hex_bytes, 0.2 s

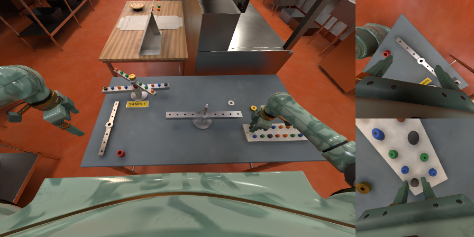R 400 588 297, 1 100 0, -32 0 -95, 34. L -403 430 241, 2 100 1, -52 0 85, 110. Base. Camera 617, 0 86 51, 100 0 0

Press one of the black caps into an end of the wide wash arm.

7FF7FD7F9800800800FFF800800800800800800000800800800
